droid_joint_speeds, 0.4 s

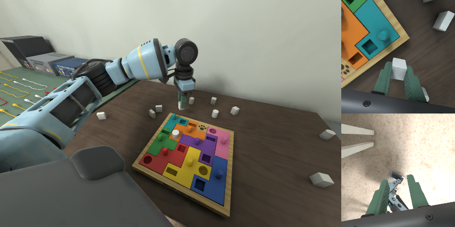R joints 122 135 -62 137 111 -104 -123, 169 -505 110, 1 1 -100, -79 -62 -1, 33. L joints 127 47 -77 91 91 -103 9, 573 285 80, 1 -1 -100, 58 82 0, 23. Torso joints 266. Base. Head 40 40. Camera 221 55 375, 58 49 -65, 64 -77 0

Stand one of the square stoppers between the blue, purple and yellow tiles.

[0.00, 0.00, -0.04, 0.01, -0.03, 0.02, 0.00, 0.70, 0.05, -0.15, 0.03, 0.50, 0.17, -0.02, 0.07, 1.00, 0.010, 0.000, 0.000, 0.000, 0.00, 0.00]
